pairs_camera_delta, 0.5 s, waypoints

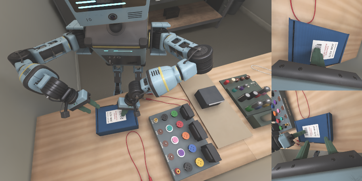R -220 94 652, 48 50 72, -86 44 26, 50. L -73 135 736, -35 66 67, -92 -11 -38, 0. Base. Camera 795, -3 -50 -86

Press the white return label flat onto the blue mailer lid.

R: position x=+0 y=+1 z=+0 rotation rx=+0.0 ry=+0.1 rz=+0.0 | L: position x=+0 y=-11 z=-17 grip=+40 | base forward=+0 left=+0 turn_left=+0.0
